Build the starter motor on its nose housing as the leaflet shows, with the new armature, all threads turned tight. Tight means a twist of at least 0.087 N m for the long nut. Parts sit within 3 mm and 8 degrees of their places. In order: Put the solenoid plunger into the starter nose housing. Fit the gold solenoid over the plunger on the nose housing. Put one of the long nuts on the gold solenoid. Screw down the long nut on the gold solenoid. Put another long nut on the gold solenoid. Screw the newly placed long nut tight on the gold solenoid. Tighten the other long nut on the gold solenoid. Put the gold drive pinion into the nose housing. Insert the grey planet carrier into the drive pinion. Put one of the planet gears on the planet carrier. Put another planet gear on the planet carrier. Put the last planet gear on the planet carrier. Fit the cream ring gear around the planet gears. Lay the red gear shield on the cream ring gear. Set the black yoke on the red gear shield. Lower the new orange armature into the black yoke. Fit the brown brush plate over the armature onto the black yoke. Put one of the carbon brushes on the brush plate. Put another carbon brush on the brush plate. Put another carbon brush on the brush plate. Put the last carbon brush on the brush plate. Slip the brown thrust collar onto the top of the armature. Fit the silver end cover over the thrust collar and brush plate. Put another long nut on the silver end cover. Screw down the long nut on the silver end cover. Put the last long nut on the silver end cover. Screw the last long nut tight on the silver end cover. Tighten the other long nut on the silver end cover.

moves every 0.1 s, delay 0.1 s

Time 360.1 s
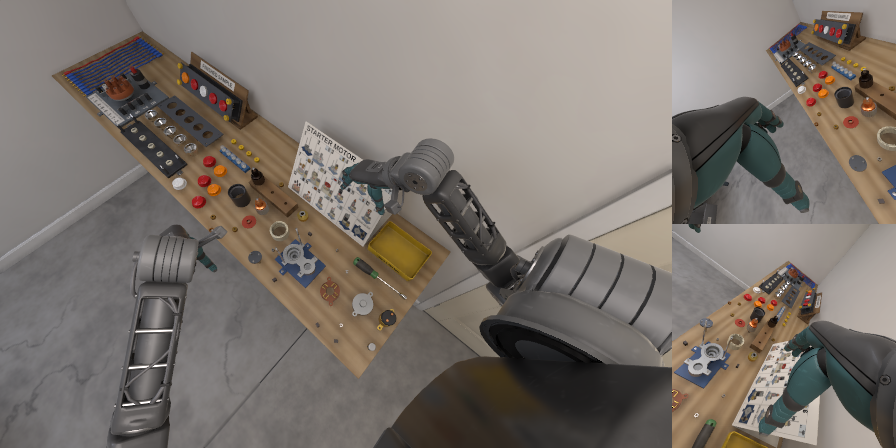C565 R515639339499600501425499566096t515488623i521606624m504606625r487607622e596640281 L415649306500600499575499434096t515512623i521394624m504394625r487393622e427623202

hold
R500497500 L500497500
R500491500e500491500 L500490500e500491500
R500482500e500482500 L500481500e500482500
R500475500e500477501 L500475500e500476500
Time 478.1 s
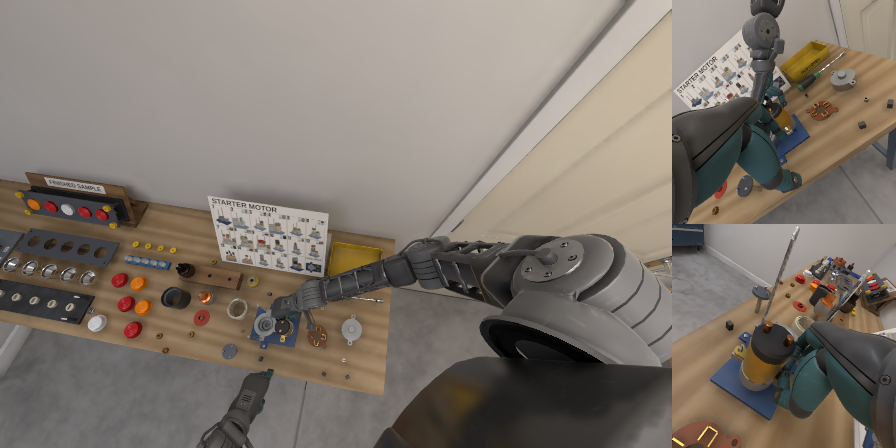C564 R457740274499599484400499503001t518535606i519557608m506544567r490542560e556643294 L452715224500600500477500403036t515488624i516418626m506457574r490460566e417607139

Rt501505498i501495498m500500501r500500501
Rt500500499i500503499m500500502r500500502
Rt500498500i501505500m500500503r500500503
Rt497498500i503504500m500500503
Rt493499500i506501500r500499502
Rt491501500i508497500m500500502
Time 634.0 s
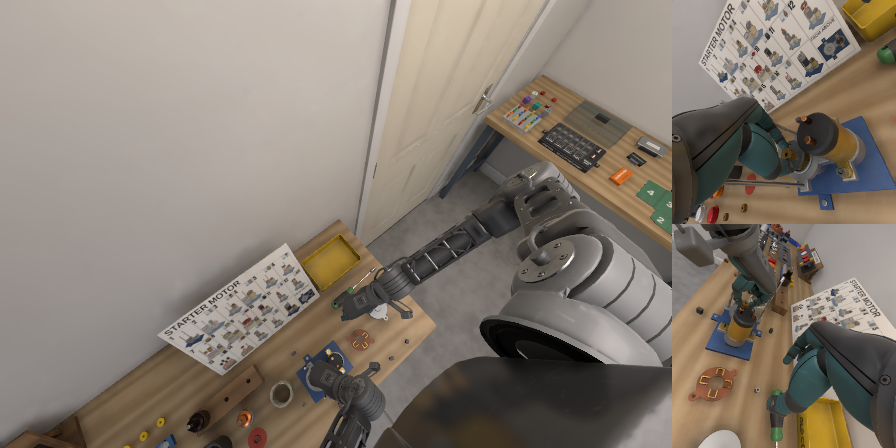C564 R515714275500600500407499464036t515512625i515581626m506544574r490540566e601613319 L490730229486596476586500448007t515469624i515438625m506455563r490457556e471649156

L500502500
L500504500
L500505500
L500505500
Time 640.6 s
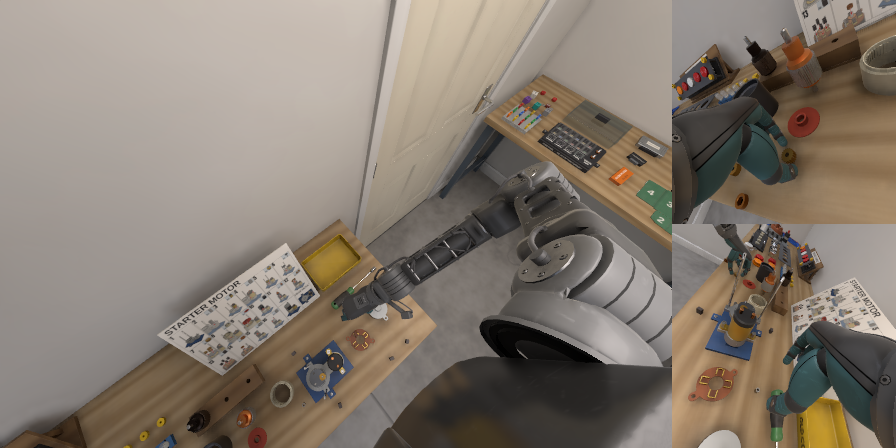C564 R515714275500600500407499464036t515512625i515581626m506544574r490540566e601613320 L445754170495600501593505464017t515476624i515431625m506457574r490460566e450628123

Lt500495500i500505500
Lt501494500i501506500
Li501506500
Lt500493500i500506500
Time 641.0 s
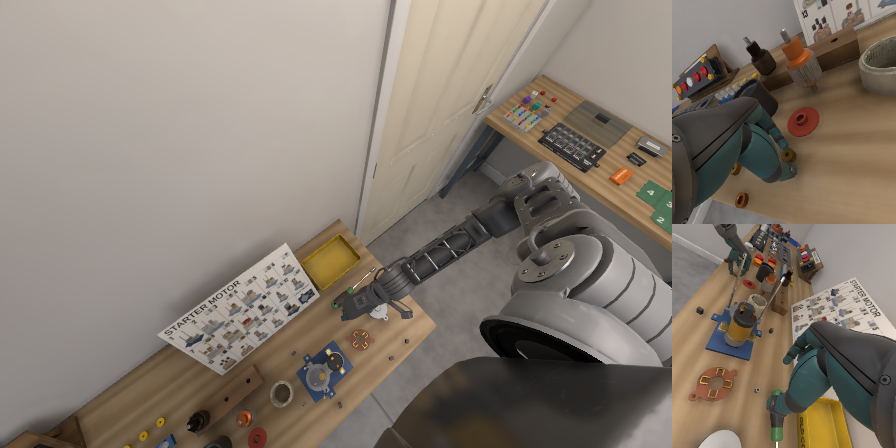C564 R515714275500600500407499464036t515512625i515581626m506544574r490540566e601613320 L445754170495600501593505464011t515474625i515438626m506457574r490460566e450628123

Li500502500
Lt501492498i501506498m500500499r500500499
Lt501487496i502511496m500500497r500500497
Lt502483494i503515494
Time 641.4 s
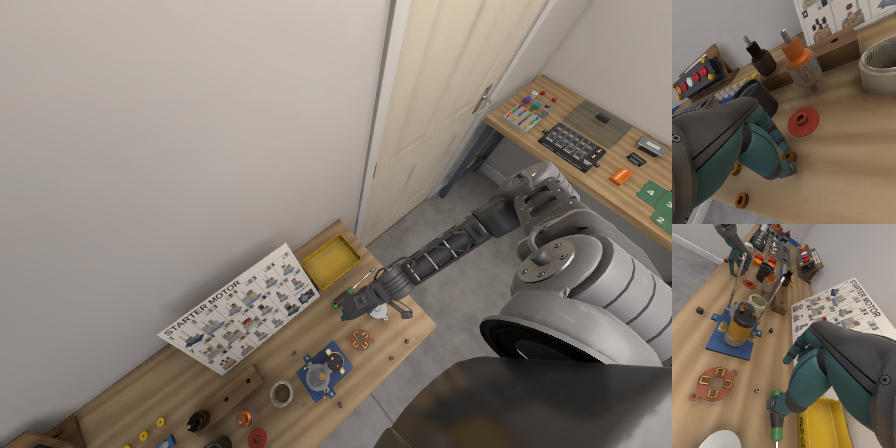C564 R515714275500600500407499464036t515512625i515581626m506544574r490540566e601613320 L445754170495600501593505464008t515472625i516440626m506457574r490460565e450628123

Li502514495m500500497r500500497
Lt502483495i502514495m500500497r500500497
Lm500500497
Lm500500497r500500497
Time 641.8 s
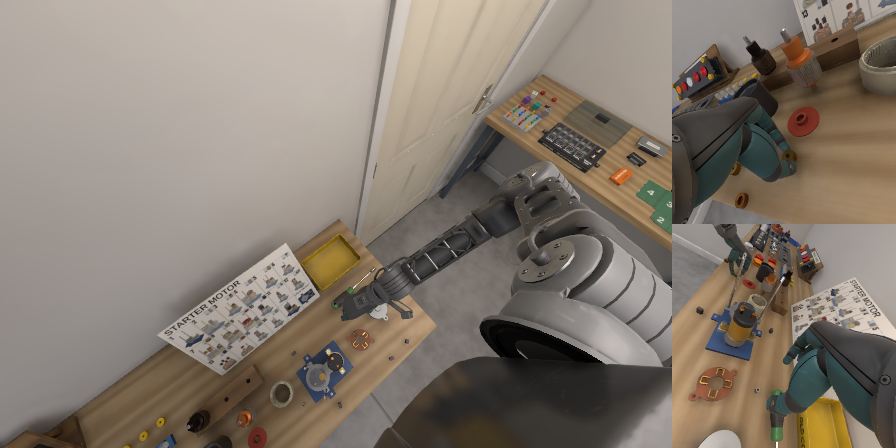C564 R515714275500600500407499464036t515512625i515581626m506544574r490540566e601613320 L445754170495600501593505464007t515471624i516441625m507457570r490460561e450628123

hold
L499499501m500500497r500499497
L500489502500503501500e492493497
L503478505500506500500m500500497r500499498
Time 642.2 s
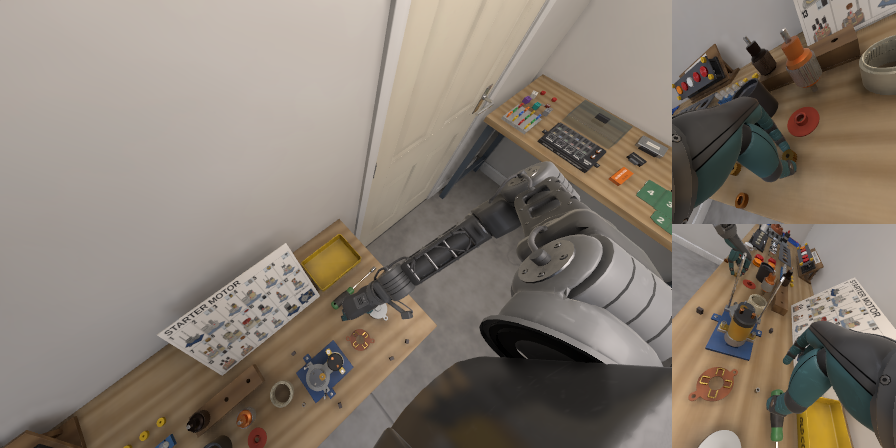C564 R515714275500600500407500464036t515512625i515581626m506544574r490540566e601613320 L445754170495600501593505464007t515471624i516441625m507456566r490459558e449627122

L509476511500511500500
L515480519500516500500
L519485526500518500500m500499498r500499499
L519488527500518500500
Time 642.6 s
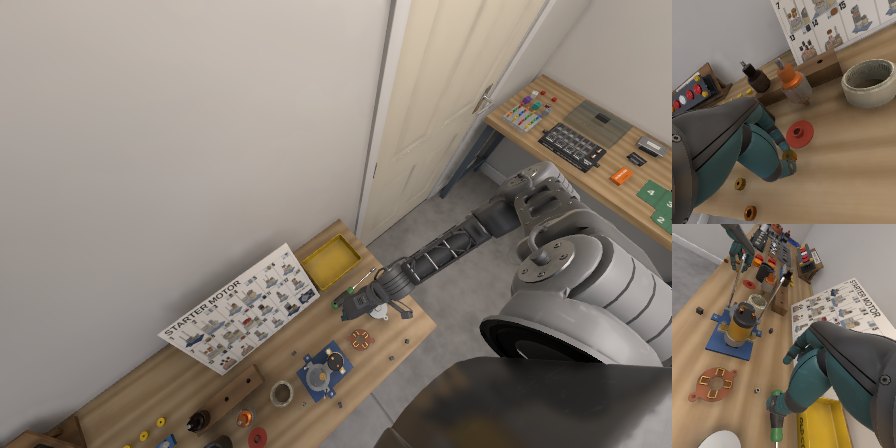C564 R515714275500600500407499464036t515512625i515581626m506544574r490540566e601613320 L450745176495600502585505447007t515471624i516441625m507456564r490458556e445623120

L520489527500519500500
L519489527500519500500
L519489527500519500500e492500507
L519490528501518500500e492501509
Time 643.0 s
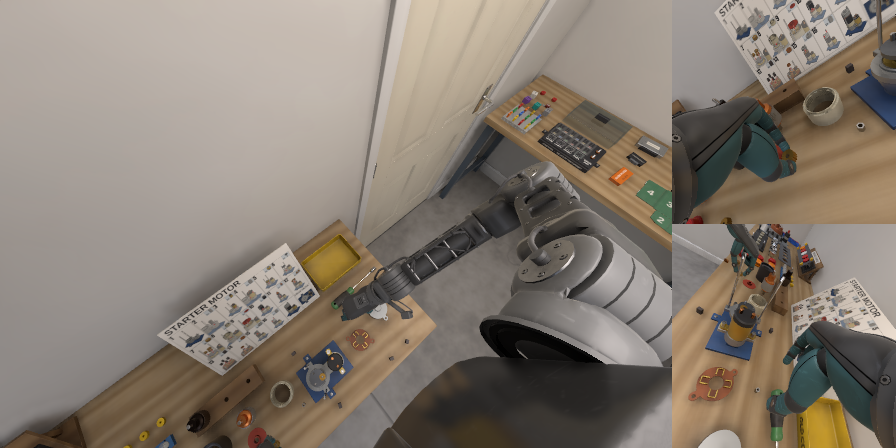C564 R515714275500600500407499464036t515512625i515581626m506544574r490540566e601613319 L458740188496600502568505427008t515471624i516441625m507455563r490457556e442623122

L520490528500518500500
L520490527500518499500
L519489527500519499500
L519489527500519500500
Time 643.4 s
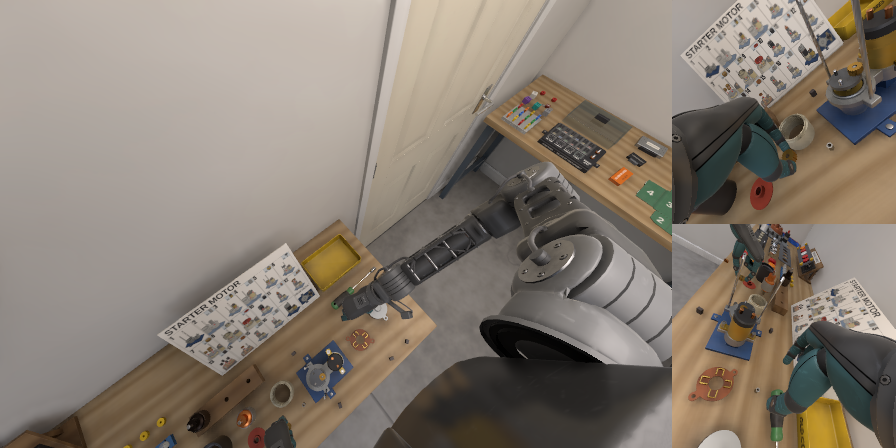C564 R515714275500600500407499464036t515512625i515581626m506544574r490540566e601613319 L466736199497600504546505411008t515471624i516441625m507455563r490457556e440624126

L520489528500518500500
L520490528500518500500
L519489527500519500500e489504518
L519489527500519500500e487504521
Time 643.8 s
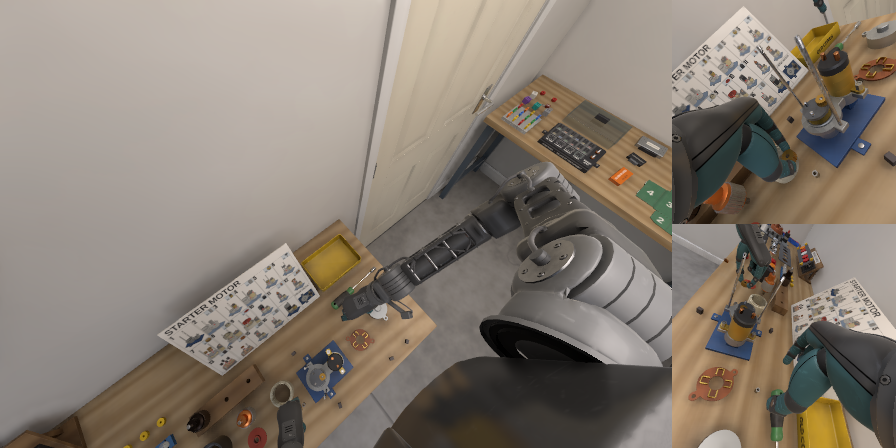C564 R515714275500600500407500464036t515512625i515581626m506544574r490540566e601613319 L474732211498600504521504402008t515471624i516441625m507455563r490457556e437626131

L519490527500518499500e488504523
L518493525500517499500
L514499520500513500500
L509504514500509500500
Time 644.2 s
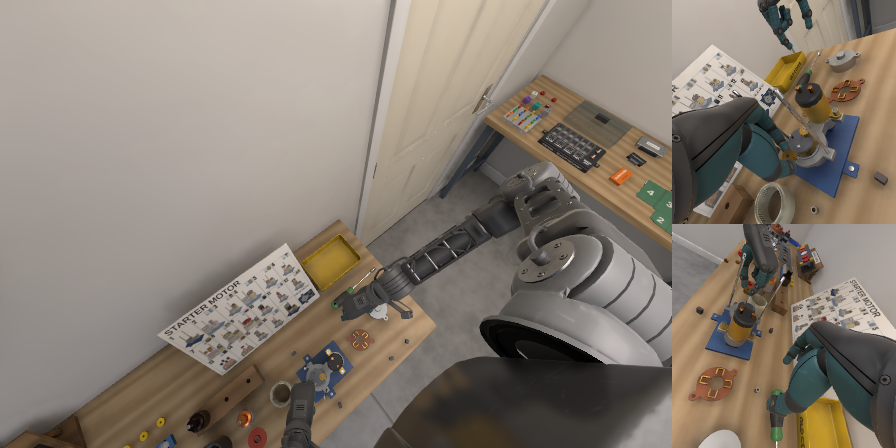C564 R515714275500600500407500464036t515512625i515581626m506544574r490540566e601613319 L482728222499600505495505400008t515471624i516441625m507455563r490457556e433628141

L505504506
L501502502
hold
L500500500500500500500
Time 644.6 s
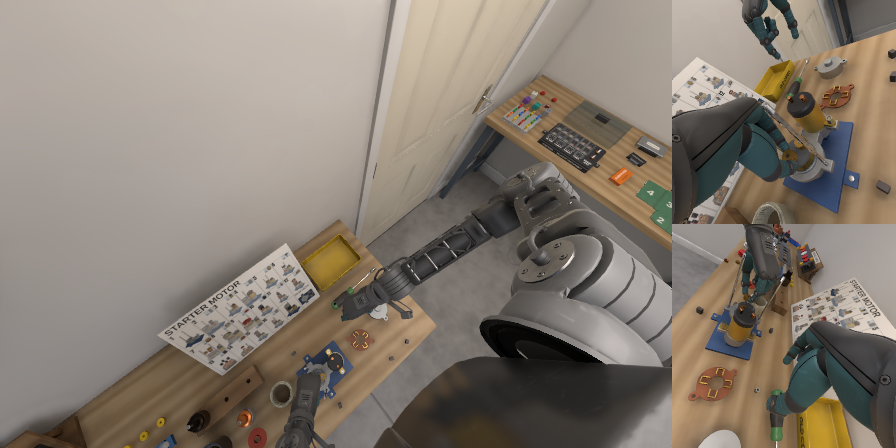C564 R515714275500600500407499464036t515512625i515581626m506544574r490540566e601613319 L484730224500600504490504401008t515471624i516441625m507455563r490457556e433629143

hold
L500501500
L499502500500500499500
L499504500
L499505500
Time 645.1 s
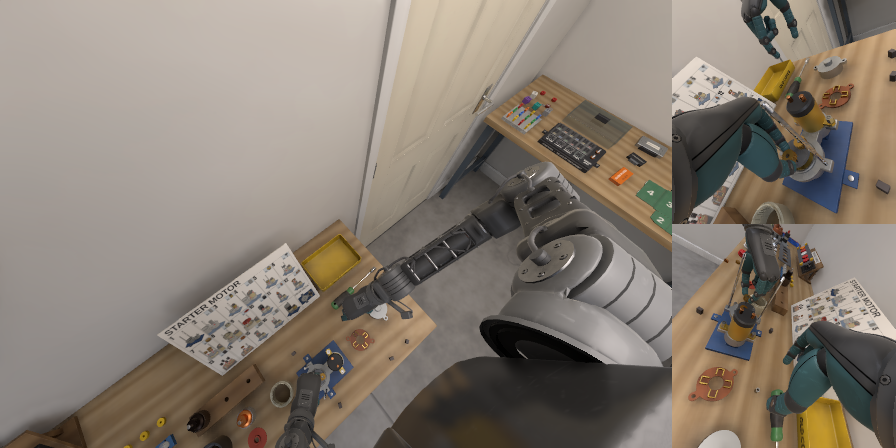C564 R515714275500600500407499464036t515512625i515581626m506544574r490540566e601613319 L484730224500600504490504401008t515471624i516441625m507455563r490457556e433629143

L501505500
L501504500
L500504500
L500505500
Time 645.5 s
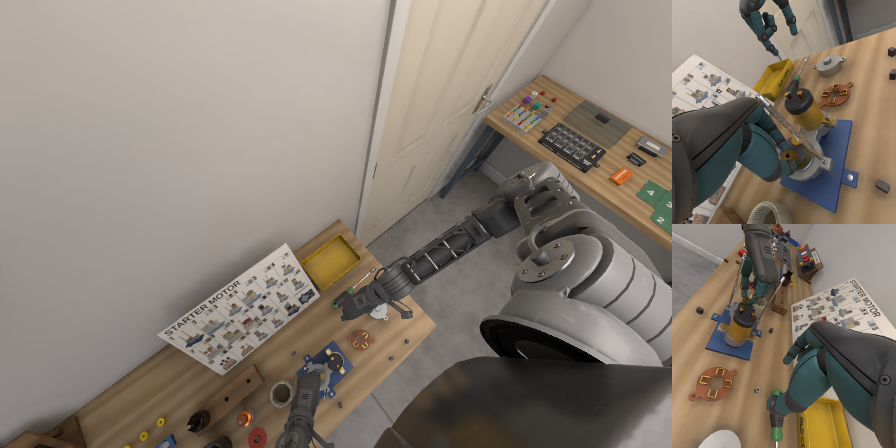C564 R515714275500600500407500464036t515512625i515581626m506544574r490540566e601613319 L484732224500600504490504401008t515471624i516441625m507455563r490457556e434630143

L501505500
L501504500
hold
hold
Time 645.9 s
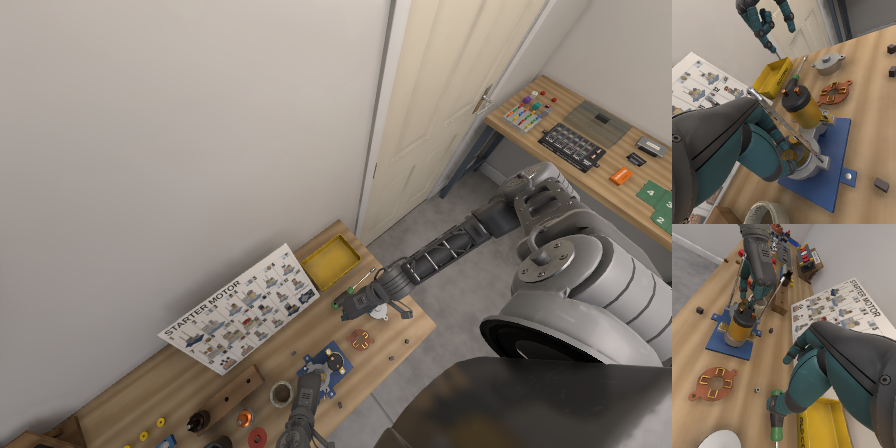C564 R515714275500600500407499464036t515512625i515581626m506544574r490540566e601613319 L484734224501600504490504401008t515471624i516441625m507455563r490457556e435631143

Lt502487497i501511497
Lt501496499i501504499
Lt500501500i500499500
Lt500503500i500497500
Lt500504500i499496500
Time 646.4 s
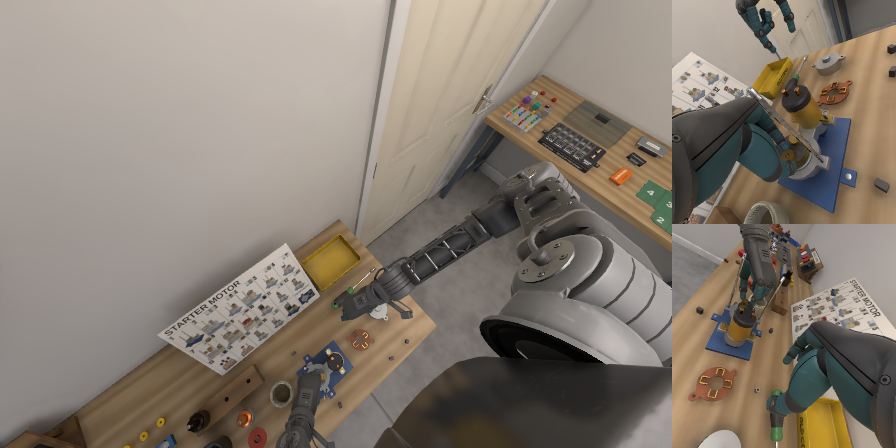C564 R515714275500600500407499464036t515512625i515581626m506544574r490540566e601613319 L484734224500600504490504401010t515473625i516440626m507455562r490457556e435631143

hold
Lt500499500i500496500m500501503r500501503
Lm500501504r500502506
Lm500499506r500502506
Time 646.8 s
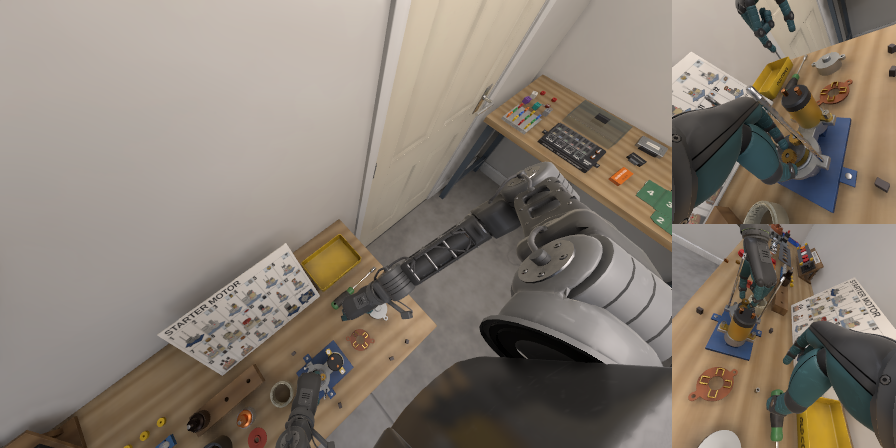C564 R515714275500600500407499464036t515512625i515581626m506544574r490540566e601613319 L484734224500600504490504401014t515475625i515435626m507456564r490458558e435631143

Lm500500505r500501506
Lt500499500
Lm499500502
Lm499500502r500500501
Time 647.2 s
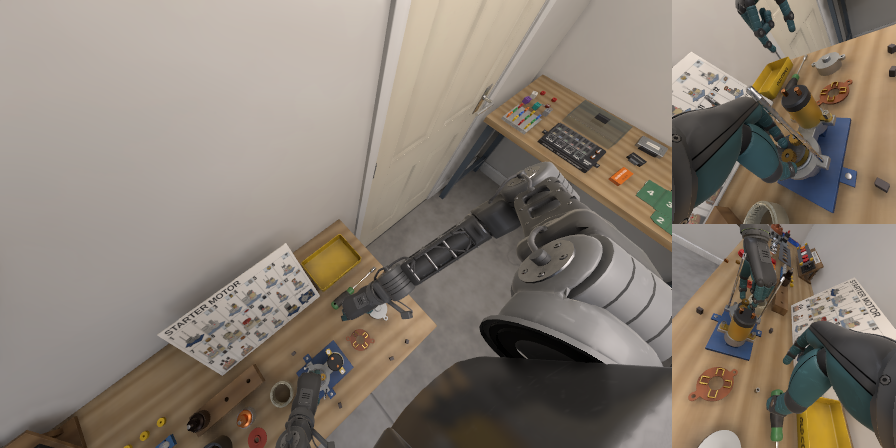C564 R515714275500600500407499464036t515512625i515581626m506544574r490540566e601613319 L484734224500600504490504401013t515473625i516434626m507456570r490460565e435631143

L499498499m500500502
L497489496500501501500m500500502
L493480491501501502500t500503500i499497500m500500502
L484486477501502504500m500500502e488481480
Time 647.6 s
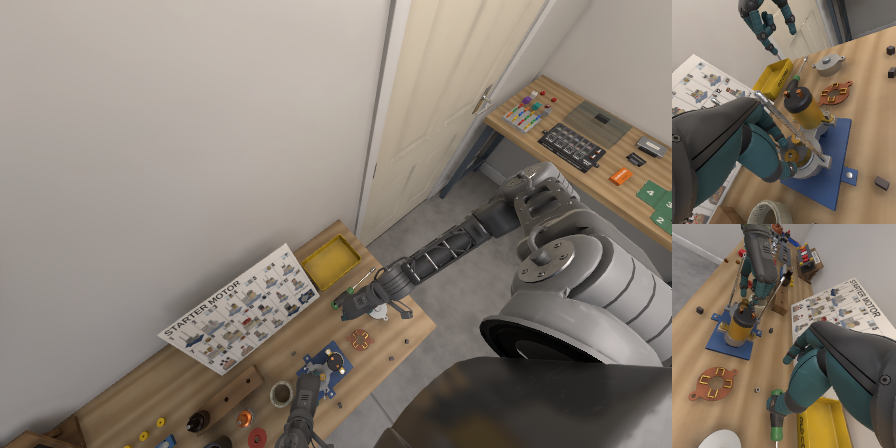C564 R515714275500600500407499464036t515512625i515581626m506544574r490540566e601613319 L482730223499600505489505401014t515474625i515433626m506456572r490460565e433628141

L475498463501504505500r500500501
L469506457501505505500m500500501
L468509456501504505500
L469510456502504506500e503481472
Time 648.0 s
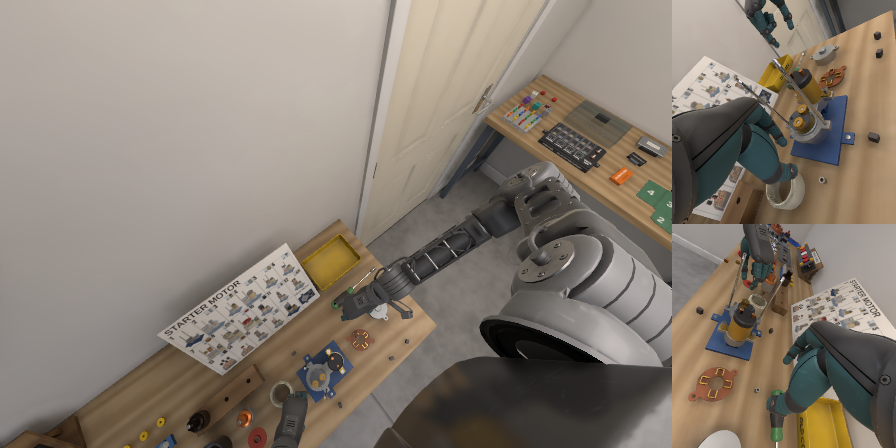C564 R515714275500600500407499464036t515512625i515581626m506544574r490540566e601613320 L470730207492599507483505402017t515476625i515431626m506456574r490460566e431619129

L469510455502504506500
L469510456501504506500
L469510456501504506500
L469510457502504506500
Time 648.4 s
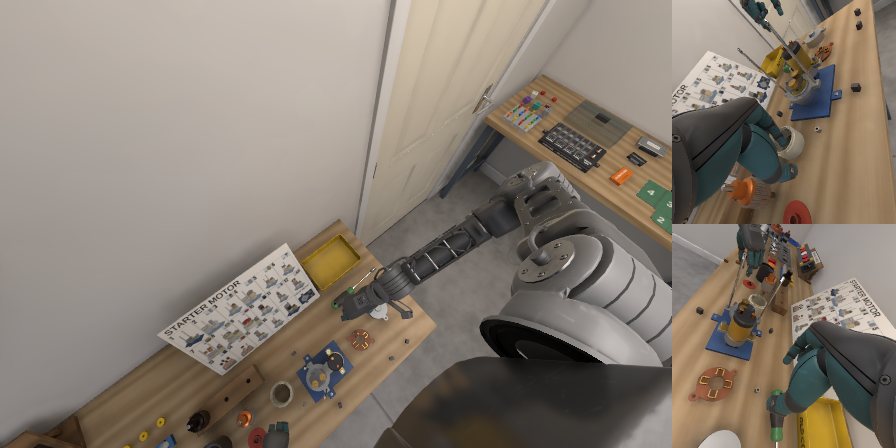C564 R515714275500600500407499464036t515512625i515581626m506544574r490540566e601613320 L457734188484598509477505403017t515476625i515431626m506456574r490460566e432612120

L469510457502505506500
L469510457501505506500
L469511457501504506500
L469511456502504506500
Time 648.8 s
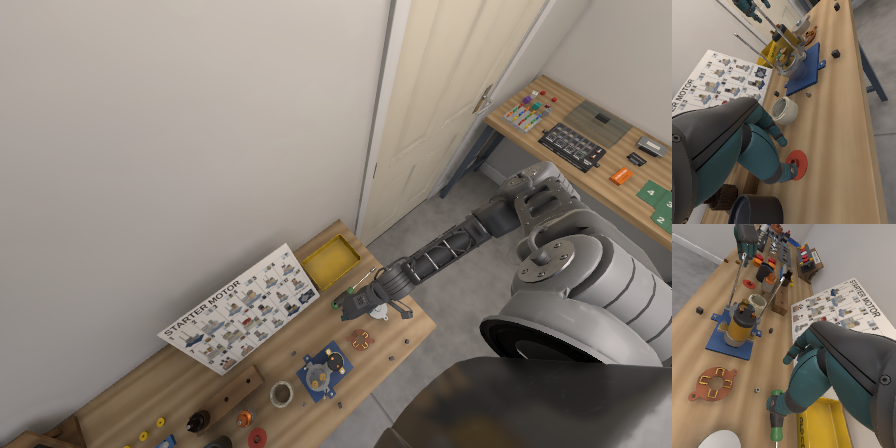C564 R515714275500600500407499464036t515512625i515581626m506544574r490540566e601613320 L444738170476596513470505405017t515476625i515431626m506456574r490460566e431607118

L470510457502504505500
L472509461501504505500
L476508467501503505500
L482506474501502504500
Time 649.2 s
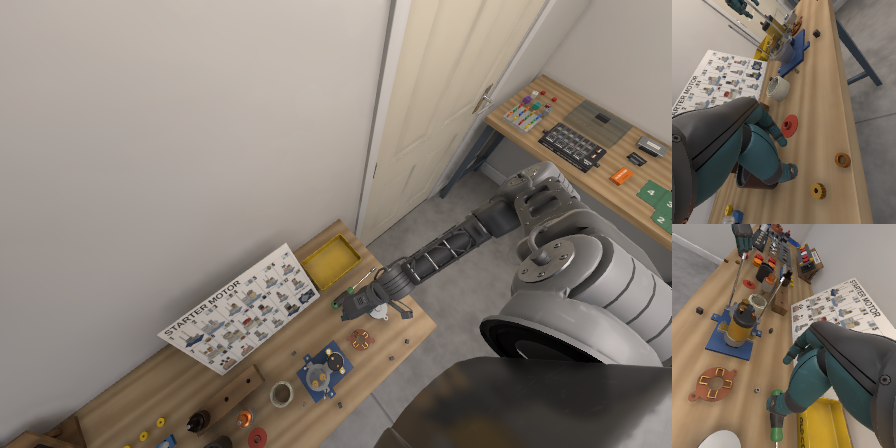C564 R515714275500600500407499464036t515512625i515581626m506544574r490540566e601613320 L432742153470594517464505407017t515476625i515431626m506456574r490460566e430608119

L486505480500502502500
L492503489
L497501497500500501500
hold
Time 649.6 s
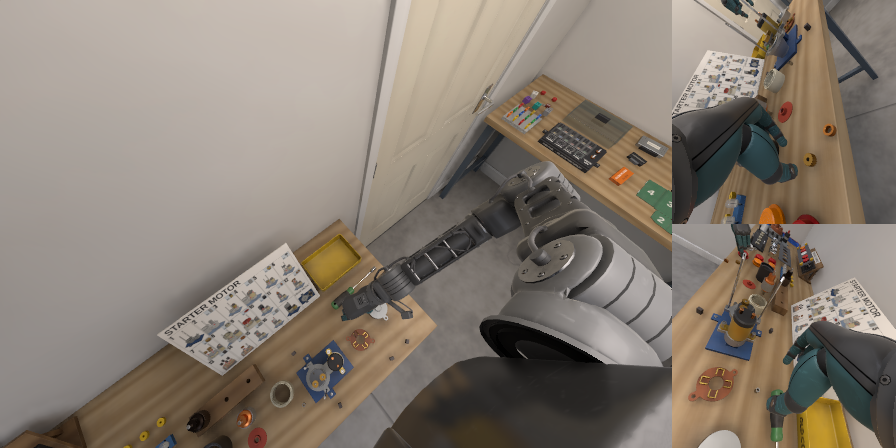C564 R515714275500600500407499464036t515512625i515581626m506544574r490540566e601613320 L428743148469593518462505407017t515476625i515431626m506456574r490460566e431609119

hold
L499510501
L499520501
L501522501
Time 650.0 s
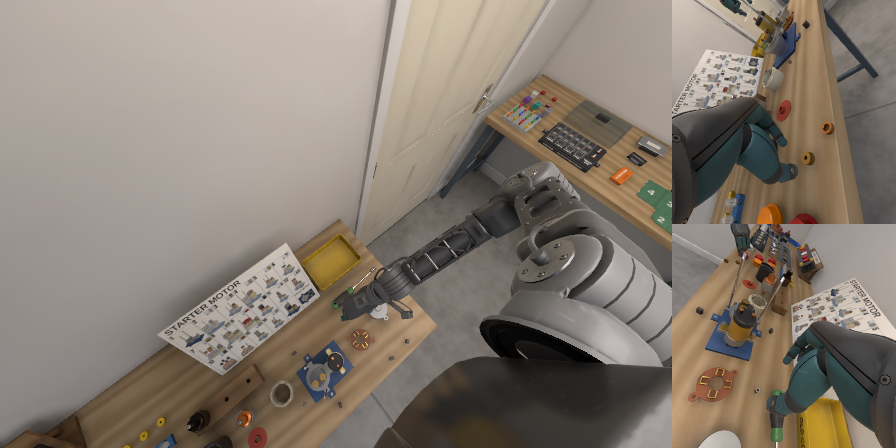C564 R515714275500600500407500464036t515512625i515581626m506544574r490540566e601613320 L428747148468593518462505407017t515476625i515431626m506456574r490460566e432614122

L501518500499500500500
L500515499
L500512500
L500507500
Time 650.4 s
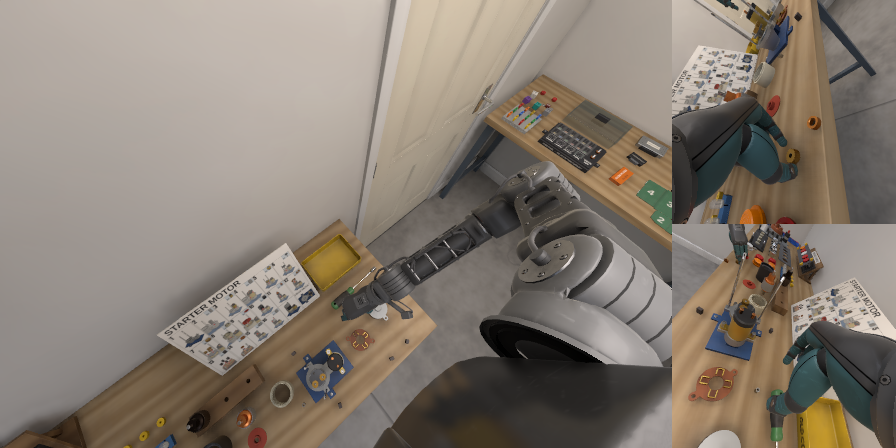C564 R515714275500600500407500464036t515512625i515581626m506544574r490540566e601613320 L428754148468593517462504407017t515476625i515431626m506456574r490460566e435620126

hold
hold
Lt501495500i500507500
hold
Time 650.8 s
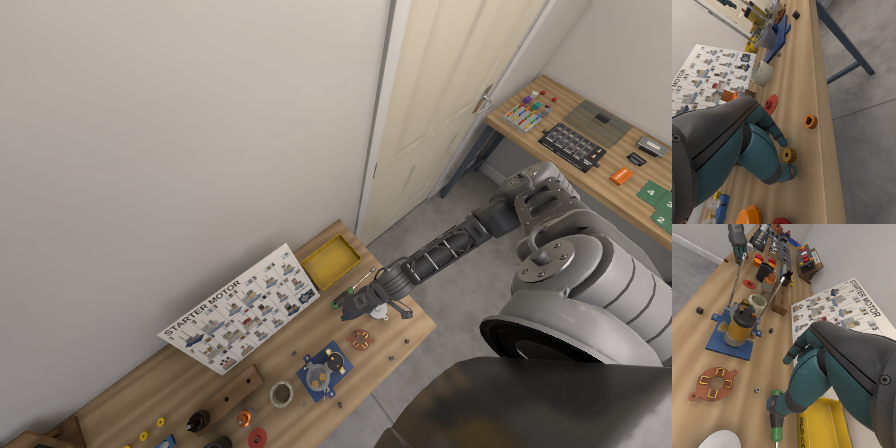C564 R515714275500600500407499464036t515512625i515581626m506544574r490540566e601613320 L428754148468593517462504407015t514475624i515432626m506456574r490460566e435621126

L500501501t501495500i501507500
Lt501495500i501507500
Lt501495500i501507500
Lt501498499i500503499
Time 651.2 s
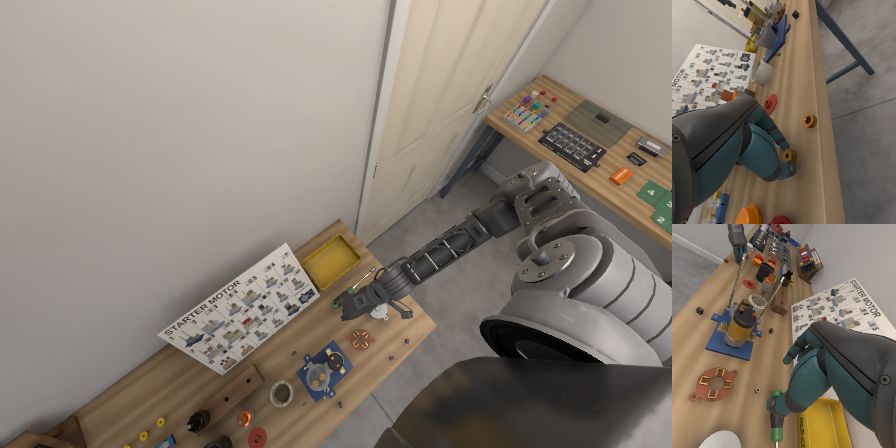C564 R515714275500600500407499464036t515512625i515581626m506544574r490540566e601613320 L428754148468593516463503407009t514472625i516440627m506456574r490460566e435621126

Lt502492498i501507497m500500499r500500499
Lt503487496i502512495m500500497r500500497
Lt503483495i502514495
Lm500500497r500500497
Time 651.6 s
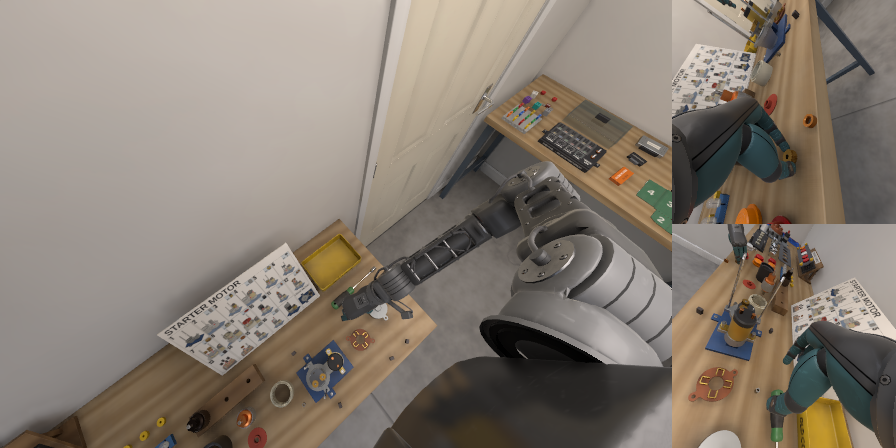C564 R515714275500600500407499464036t515512625i515581626m506544574r490540566e601613320 L428754148468593516463503407007t514472624i516442625m506456572r490460564e435621126

Lt503484496m500500497r500500497
Lm500500497
Lm500500497r500500497
L501499502
L504490507501502500500m500500497r500499497
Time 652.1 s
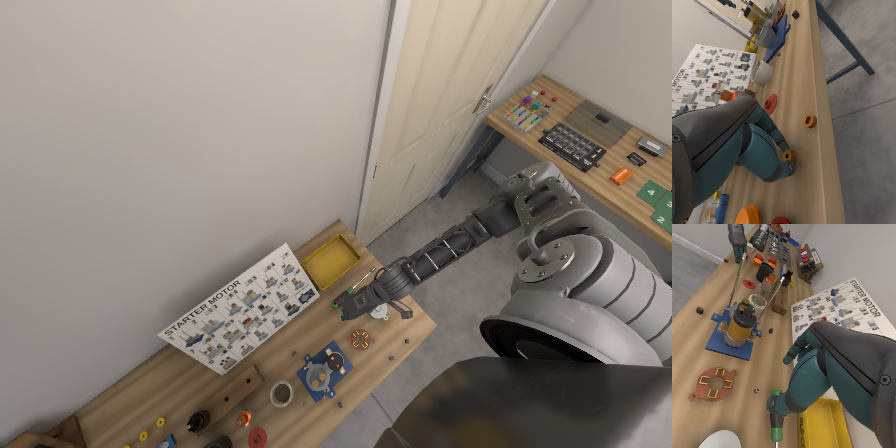C564 R515714275500600500407499464036t515512625i515581626m506544574r490540566e601613320 L428754148468593516462504407007t513471624i516441625m506456568r490460560e435621126

L509481515501504500500t503487497i502512496m500500497
L516476525500506500500t501491498i501507498m500500497r500499498
L524477536500507500500t501493498i501506498m500499498r500499499
L528477542500508500500
